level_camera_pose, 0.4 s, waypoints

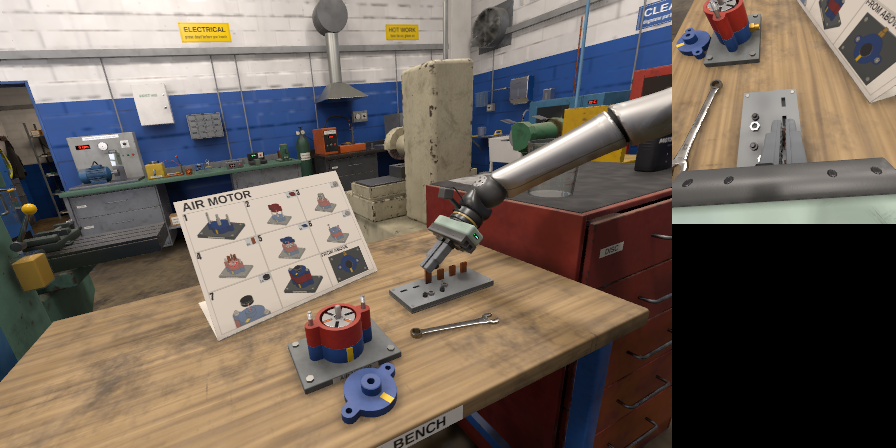R 178 319 642, -72 64 -28, -37 0 93, 4. Base. Camera 377, -3 29 96, 99 11 0
R545580411428564472463500593004 B500500500

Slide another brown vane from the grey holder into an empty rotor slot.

R532558398428564472463500593000
